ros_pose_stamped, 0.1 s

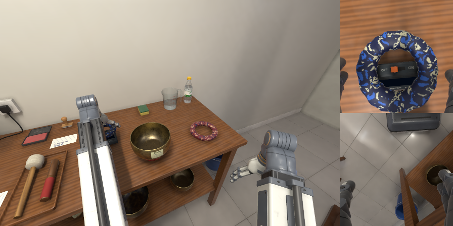R 441 -170 36, 0 0 -100, 0 100 0, 126, tips 0 -75 146, 12 74 147, -12 74 147. L 440 585 90, 31 30 -90, 63 -78 -4, 126, tips 0 84 140, 12 -83 141, -12 -83 141. Camera 43 33 594, 76 30 -57, 37 -93 0
right_pose: {position: {x: 0.4412, y: -0.1698, z: 0.0359}, orientation: {x: 0.000, y: -1.000, z: 0.001, w: 0.000}}
right_gripper: {position: 0.1261}
right_thumb: {thumb_x: 0.0000, thumb_y: -0.0749, thumb_z: 0.1456}
right_index: {index_x: 0.0115, index_y: 0.0736, index_z: 0.1467}
right_middle: {middle_x: -0.0115, middle_y: 0.0736, middle_z: 0.1467}
left_pose: {position: {x: 0.4397, y: 0.5847, z: 0.0904}, orientation: {x: -0.921, y: -0.320, z: -0.203, w: 0.093}}
left_gripper: {position: 0.1261}
left_thumb: {thumb_x: 0.0000, thumb_y: 0.0839, thumb_z: 0.1401}
left_index: {index_x: 0.0115, index_y: -0.0828, index_z: 0.1412}
left_middle: {middle_x: -0.0115, middle_y: -0.0829, middle_z: 0.1413}

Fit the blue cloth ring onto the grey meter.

right_pose: {position: {x: 0.4413, y: -0.1699, z: 0.0359}, orientation: {x: 0.000, y: -1.000, z: 0.000, w: 0.000}}
left_pose: {position: {x: 0.4358, y: 0.5812, z: 0.1268}, orientation: {x: -0.921, y: -0.320, z: -0.203, w: 0.093}}
left_thumb: {thumb_x: 0.0000, thumb_y: 0.0850, thumb_z: 0.1400}
left_index: {index_x: 0.0115, index_y: -0.0830, index_z: 0.1412}
left_middle: {middle_x: -0.0115, middle_y: -0.0830, middle_z: 0.1416}
